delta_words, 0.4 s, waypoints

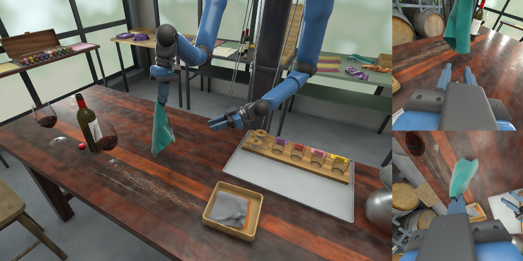R -132 392 747, -14 97 -18, 71 22 67, 2. L 64 549 791, -94 31 -13, -14 -1 99, 31. Base. Camera 724, -1 59 81, 100 1 0

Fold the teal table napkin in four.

R right 0 open 2 L right 0 B500500500
